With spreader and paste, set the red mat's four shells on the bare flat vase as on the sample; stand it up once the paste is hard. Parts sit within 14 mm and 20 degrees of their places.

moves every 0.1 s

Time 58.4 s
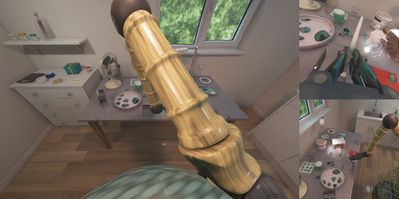C543 R505653407495557582600500507013e483504341 E476542

R500501500
R500502499
R500500500
hold
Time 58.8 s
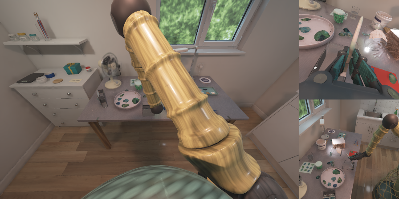C543 R505654407495557582600500507013e483505342 E476542

hold
hold
hold
hold
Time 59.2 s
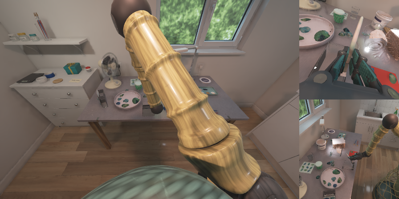C543 R505654407495557582600500507013e483505342 E476542

R500500499
hold
R499500499
R496500499
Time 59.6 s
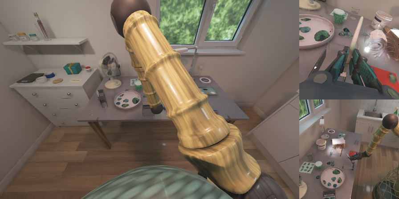C543 R505654407495557582600500507013e483505341 E476542

R493500499
R491500500
R491500500
R492500499
